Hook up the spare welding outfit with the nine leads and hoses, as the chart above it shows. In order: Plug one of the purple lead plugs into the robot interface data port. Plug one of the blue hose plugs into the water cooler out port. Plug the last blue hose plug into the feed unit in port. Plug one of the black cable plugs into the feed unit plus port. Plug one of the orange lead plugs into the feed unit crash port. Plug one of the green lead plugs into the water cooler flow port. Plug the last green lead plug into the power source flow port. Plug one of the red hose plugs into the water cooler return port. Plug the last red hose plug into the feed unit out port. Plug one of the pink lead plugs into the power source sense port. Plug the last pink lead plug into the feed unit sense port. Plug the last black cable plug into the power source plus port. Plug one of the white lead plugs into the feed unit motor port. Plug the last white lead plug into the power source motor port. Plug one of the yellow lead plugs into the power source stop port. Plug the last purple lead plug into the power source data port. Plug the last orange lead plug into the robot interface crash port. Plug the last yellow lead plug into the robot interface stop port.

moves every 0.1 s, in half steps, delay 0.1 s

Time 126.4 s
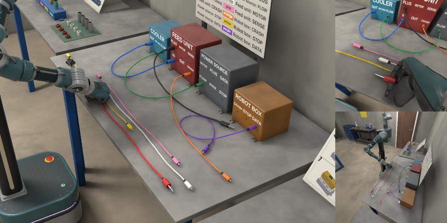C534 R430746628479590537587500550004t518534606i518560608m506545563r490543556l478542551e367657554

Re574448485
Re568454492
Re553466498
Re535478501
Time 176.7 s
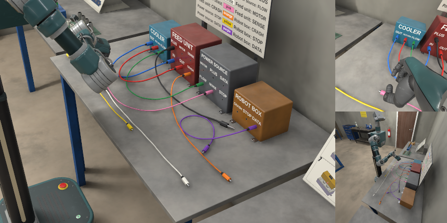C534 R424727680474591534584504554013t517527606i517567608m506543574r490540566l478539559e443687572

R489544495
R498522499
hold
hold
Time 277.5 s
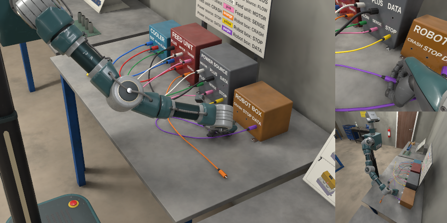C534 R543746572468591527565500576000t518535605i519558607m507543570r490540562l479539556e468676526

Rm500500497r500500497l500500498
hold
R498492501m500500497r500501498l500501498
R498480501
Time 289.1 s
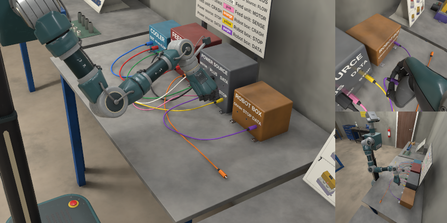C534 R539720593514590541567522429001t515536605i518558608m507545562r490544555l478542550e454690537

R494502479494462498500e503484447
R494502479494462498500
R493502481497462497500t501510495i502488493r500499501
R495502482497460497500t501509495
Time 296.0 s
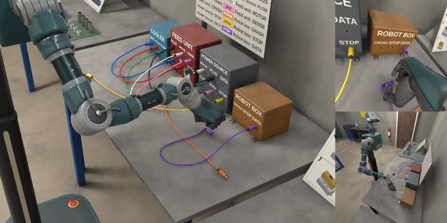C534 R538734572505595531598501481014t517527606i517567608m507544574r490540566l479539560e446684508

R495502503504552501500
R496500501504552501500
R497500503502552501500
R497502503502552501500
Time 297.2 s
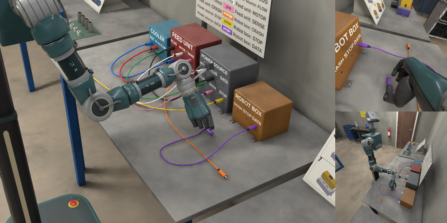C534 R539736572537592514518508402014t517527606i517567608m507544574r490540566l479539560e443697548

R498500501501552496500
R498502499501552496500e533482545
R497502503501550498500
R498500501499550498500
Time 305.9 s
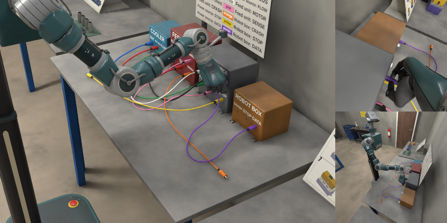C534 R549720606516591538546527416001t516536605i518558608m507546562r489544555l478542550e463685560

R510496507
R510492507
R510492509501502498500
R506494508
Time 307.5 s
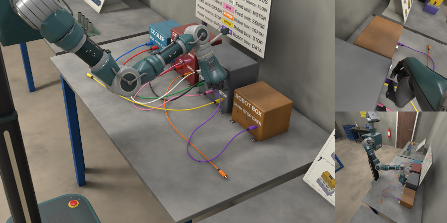C534 R549715604519591537543527414004t515534605i518560608m507546562r489544555l478542550e463685559

R480500377493548494500m500498507r500498504l500498504e480518446
R488516378492552493500m500499507r500498507l501498506
R495526384489554495500t501499501m499500506r500500506
R497528389488554497500l501500504
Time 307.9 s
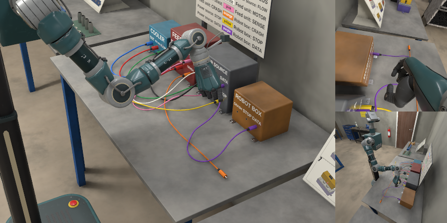C534 R546714580533591526515522404011t516529606i517566608m507543569r490541560l478539555e459689549

R499528391488552497500m500500503r500500502l501500502
R498528393488552499500r500500502l501500502
R501528392488554499500m500500501r500500502e515488486
R501528390488554499500l500500501e523482486
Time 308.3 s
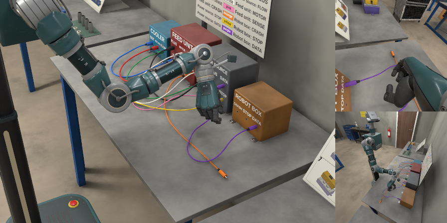C534 R546720555540592504477515404012t517528607i517566608m506543574r490540564l479539559e458689545

R500532387487552500500e527478487
R499534385489550503500
R497536389489546503500
R493540402491540502500
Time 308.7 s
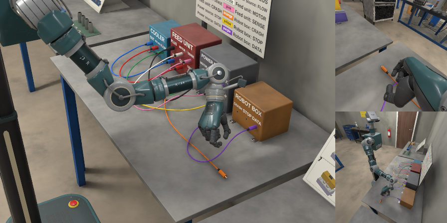C534 R547728530536591482442507419012t517528607i517566608m506543574r490541566l479539560e463685542

R493542438496526501500
R493538473498512501500
R495522494498504501500
hold
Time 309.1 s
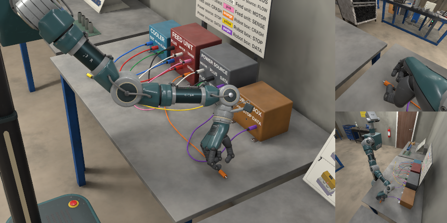C534 R546737515530591471426503433012t517528607i517566608m506543574r490541566l479539560e468680541

hold
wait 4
R498496501
hold
hold
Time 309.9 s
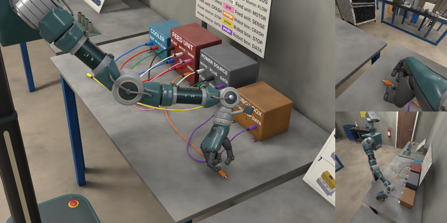C534 R546738515530591471426502433012t517528607i517566608m506543574r490541566l479539560e469679542

hold
R496512501
R496526501
R497532503500502500500
R497530503
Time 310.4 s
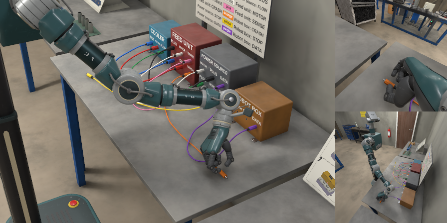C534 R546742515529591470426502433012t517528607i517566608m506543574r490541566l479539560e471678544

R495524503
R493516502
hold
R496500501
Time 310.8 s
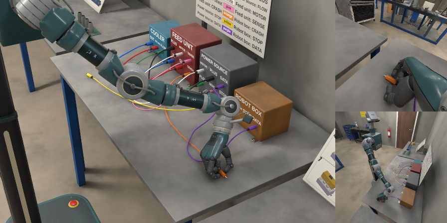C534 R546746515529591470425502434012t517528607i517566608m506543574r490541566l479539560e472676545

R496500501
hold
Rt500503500i500497500
Rt500505500i500495500
hold
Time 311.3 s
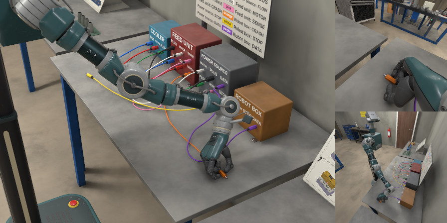C534 R546746515529591470425502434011t517528606i517566608m506543574r490541566l479539560e473676545

Ri501495500
Ri501495500
Rt500501500i501495500
Rt500499500i500499500
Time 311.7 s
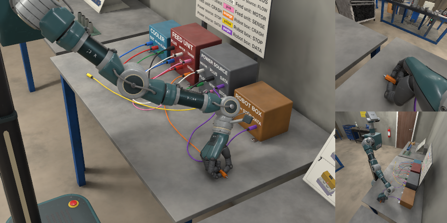C534 R546746515529591470425502434004t518533606i518561608m506543574r490541566l479539560e473676546

Rt501507496i501492495m500500499r500500499l500500499
Rt502516491i503485490m500500497r500500497l501500497
Rt503523486i505479485
Rt502517490i504484490m500500497r500500497
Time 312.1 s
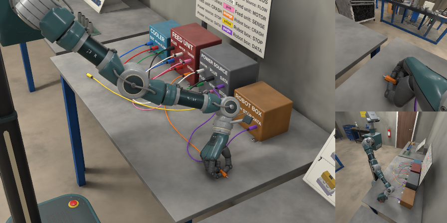C534 R546747515529591470425502434001t518534605i519558606m506543573r490541565l479539559e473676546

Rt502514494i503486493m500500497r500500497l501501497
Rt501509497i502490496m500500497
Rm500500497r500500497
Rt501510495i502489494m500500497r500501497l500500498
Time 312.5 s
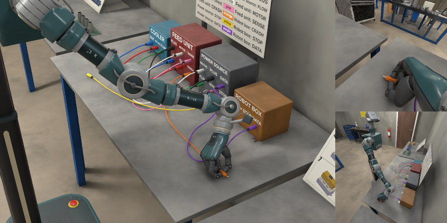C534 R546747515529591470425502434000t518535605i518558607m506543569r490540561l479540555e473676546

R496496501t502514492i503485491m500500497l500500498
R496484501t502517491i503483489m500500497r500501497l500500498
R494472500t502516491m500500497l500501498
R476470497501494498500t502511494i503488493r500501498
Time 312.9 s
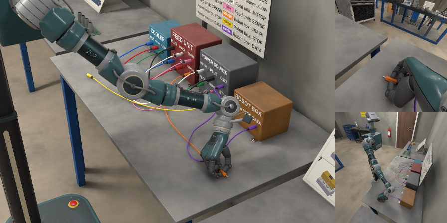C534 R546745516529591470425502434000t518535605i519557607m506543565r490541557l479540552e471678544

R454474495501488496500t501509496i501490494m500501498
R435478493503484497500t502510495i502489493r499501499l500501499
R419486493503478497500t502513493i503487492m500502499r499501499
R404498493505472497500t502516491i503485490e384552428
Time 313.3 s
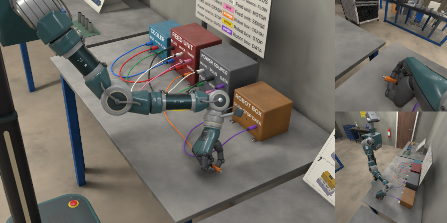C534 R536740515534591475432505427001t518535605i518557607m506544562r490542556l478541551e452691534

R394496504505466497500t502518490i504483488e373540427
R393486525506460495500t503520488i505481486e371526435
R412472557507456496500t503522486i504479484e397514453
R445460586509454498500e439504474
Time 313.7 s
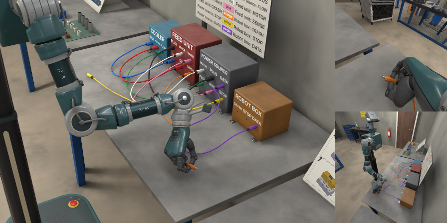C534 R517738517541590486450509414001t518535605i518557607m506545562r490543556l478542551e431697523

R486454602509452498500t503523486i505478484e484500491
R514454606509452498500e514498502
R536458603509452498500e537496509
R552462599509452498500t504521487i505479485e552492513
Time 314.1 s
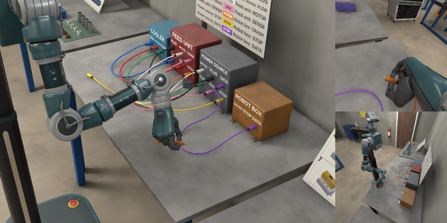C534 R513728541543590509487516402001t517536605i519557608m506545562r490543556l478542551e426698521

R565470596510452501500t504517490i504482488r500501500e561490518
R575480593510452503500t504519489i505480487e566486524
R581498586510454503500t504522487i505478485e567484528
R584516581508456502500t504523486i506478484
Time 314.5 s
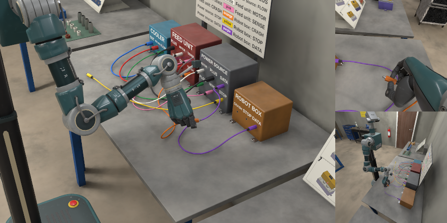C534 R528723561536589528521521405001t517535605i518557608m506546562r490543556l478542551e441695526

R585534573508460502500
R579546563508464502500i505478483
R564546546506474500500
R541540529502488499500
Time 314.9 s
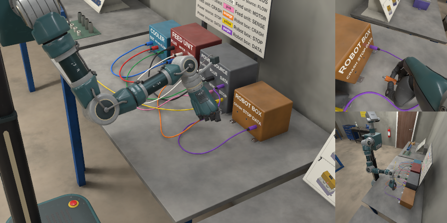C534 R546731576524588541546526415001t517535606i518557608m506546562r490543556l478542550e452691534

R521526514
hold
Rt504521487i505479485
Rt503518490i504482489m500500499r500500499l500501500
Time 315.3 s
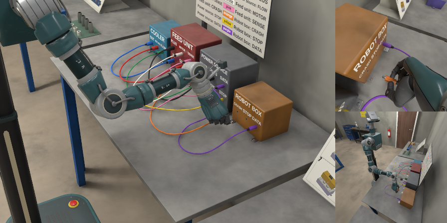C534 R550735579523588542549527417001t517535606i519557608m506546562r490543556l478542550e454691537

R498500499t502514493i503486492r500501498l500501499
Rt501511495i502488494r500500499
R508498507499498502500
R526498518499498504500i503488493m500500501r500500501l500499501
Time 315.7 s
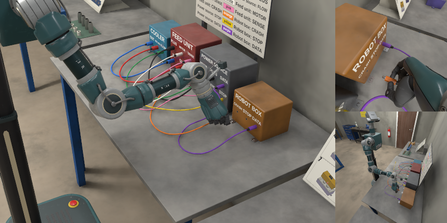C534 R550735579523588542549527417002t517535606i518557608m506545561r490544555l478543550e454691538

R535498523498498506500
R531500522496500505500
R519498514497500503500t503515492i499486491
R507498506t503512494i498488493
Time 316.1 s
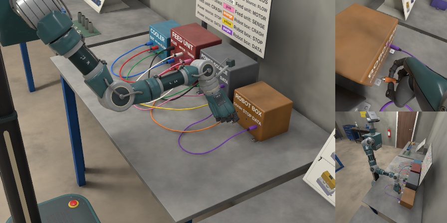C534 R557736583519589541549527417001t516535606i523556608m506546562r490544556l478542551e461687545

Rl501500500
hold
hold
R499496502498506501500
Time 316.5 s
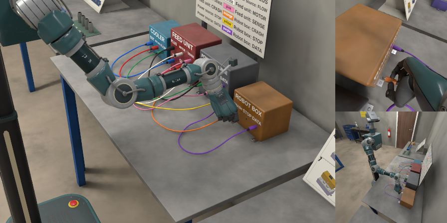C534 R558735583519589541549527417002t516535606i518557608m506546562r490544556l478542551e461686545

R503494503497514503500
R508494507497514503500
R508498507
R508498507500504500500
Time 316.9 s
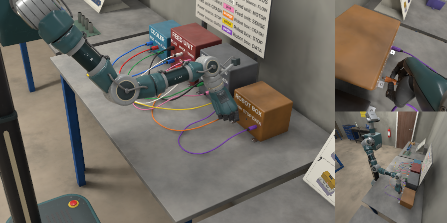C534 R560735584520590538542527413002t516535606i519557608m506546562r490544556l478542551e464684549

R505496506500504500500
R506494508500504500500t503514493i503487492
R506494508501506498500t503516491i503484490
R505494510501506498500t504518489i504482488
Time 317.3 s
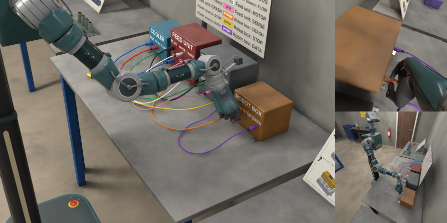C534 R561735585521591537540527412002t515535606i518557608m506546562r490544556l478542551e465684551

R505496512t505520488i504480486
R505498512500502500500t506522486i505478484
R505498510500504500500t506524484i505477482
R507496510t507524484
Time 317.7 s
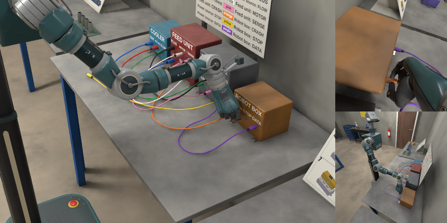C534 R561735585522591536536527411001t513535606i519557608m506546562r490544556l478542551e466683553

R508496509501502498500
R510494509
R510490509501502498500
R509490511
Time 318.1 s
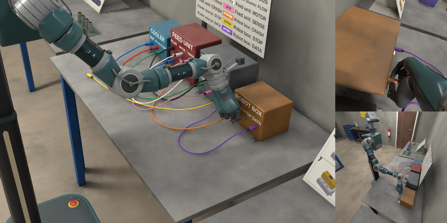C534 R562735585523591536534527410000t512536606i519557608m506546562r490544556l478542551e467682554

R509492513
hold
hold
R502494509501494498500e505496491
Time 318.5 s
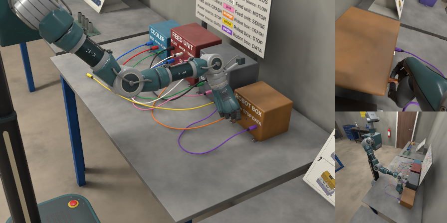C534 R562735585523591535533527409000t512536605i519557608m506546562r490544556l478542551e467682554

R498492508501490498500
R497494510
R498496514502500501500
R502496513
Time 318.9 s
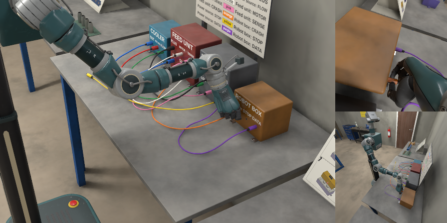C534 R562735585522591536537526411000t513536606i519557608m506546562r490544556l478542551e466682552

R505496510501500498500
R505494506501500498500
R505492506
R504488507
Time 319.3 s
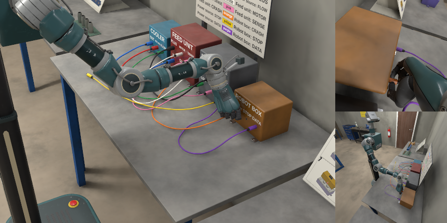C534 R562735586523590536535527410000t514536606i519557608m506546562r490544556l478542551e467682553

R503488511501500498500
R502490513
R502492515501500498500
R502496513
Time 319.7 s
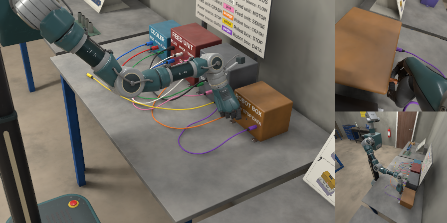C534 R562735586523591536534527410000t514536606i519557608m506546562r490544556l478542551e467682554

R503498511501500498500
R504496507
R507494506
R507492506
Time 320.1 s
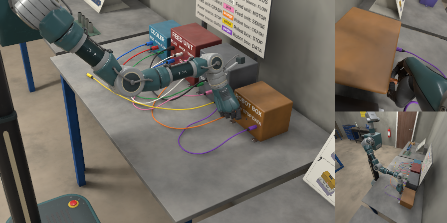C534 R562735586524591535534526410000t514536606i519557608m506546562r490544556l478542551e467681554

R508488509
R507488512
R506488514t508523485
R506490514
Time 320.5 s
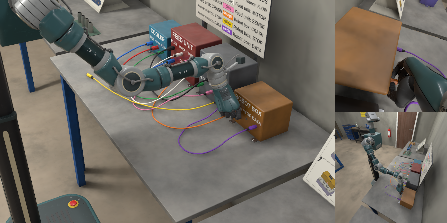C534 R562735586523591535533526409000t513536606i519557608m506546562r490544556l478542551e467681554

R507492512
hold
hold
R503494505t504512494i502486492
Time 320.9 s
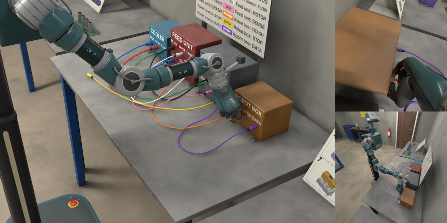C534 R562735586523591535533526409000t513536606i519557608m506546562r490544556l478542551e468681555

R498496499500500500500t500500501i500499500
R498496499t499499500i499501500
R498494501t499499500i498501500
R490474497t500498499i499501499
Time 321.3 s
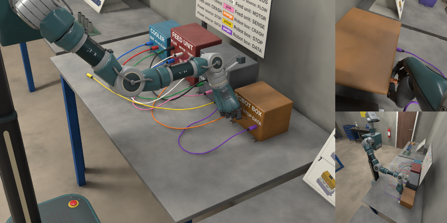C534 R562735586523591535533526409003t513535606i519559609m506546562r490544556l478542551e467682554

R477452493500496500500t501497499i500502499
R441442495499486498500t502492500i499508498m500499504r500498503l500499503
R406446501497476497500t503494501i499508500m500499506r500499503
R383458513497468497500t503496501i499505500r500499505l501498506e441540432
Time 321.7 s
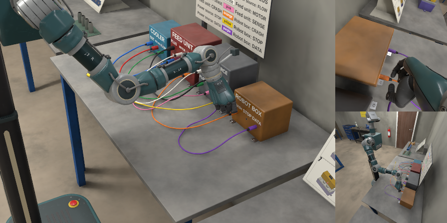C534 R554725585522591536539525412010t514529606i518564608m506545564r490543557l478541552e463685548

R380472531497464497500m500500506r500499503l501499503e443532439
R381486548497462495500m500500505r500497504e446526457
R386492560497460495500t501500500m500499505r500498504l500500502e450522471
R390498568497458495500m500499503r500499505e458518479
